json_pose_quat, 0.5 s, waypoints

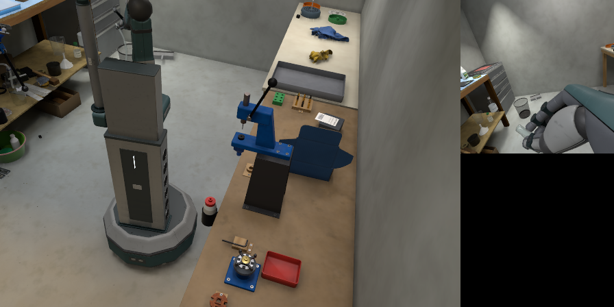R 474 271 336, 26 77 -58, 95 -32 0, 5, tips 14 36 125, 22 55 126, 4 58 126. Base. Camera -1374 -530 1169, 75 5 -66, 14 -99 9
{"arm": {"position": [0.474, 0.271, 0.336], "rotation": [0.268, -0.720, -0.520, -0.374], "gripper": 0.005, "thumb": [0.014, 0.036, 0.125], "index": [0.022, 0.055, 0.126], "middle": [0.004, 0.058, 0.126]}, "base": [0.000, 0.000, 0.000]}

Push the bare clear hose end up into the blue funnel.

{"arm": {"position": [0.475, 0.270, 0.335], "gripper": 0.000, "thumb": [0.017, 0.060, 0.116], "index": [0.020, 0.041, 0.120], "middle": [0.004, 0.049, 0.122]}, "base": [-0.006, 0.000, 0.118]}
